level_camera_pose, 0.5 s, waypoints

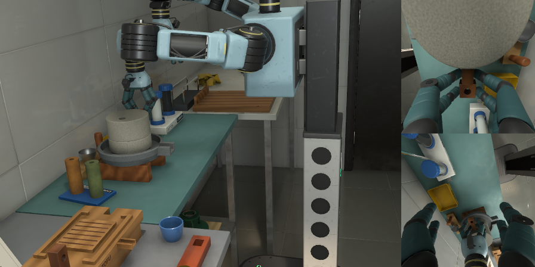R -148 260 1522, -5 100 -6, 81 0 -59, 110, tips 19 -63 131, 19 63 131, -19 63 131, -19 -63 131. L -224 402 1387, 0 100 0, -96 0 28, 14, tips 19 14 131, 19 -16 131, -19 -21 131, -19 19 131. Base. Camera 1367, -2 33 94, 100 7 0
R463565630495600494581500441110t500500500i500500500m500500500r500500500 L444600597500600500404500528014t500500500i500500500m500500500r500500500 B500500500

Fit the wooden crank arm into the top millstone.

L444600597500600499404500528024t500506500i500494500m500494500r500506500
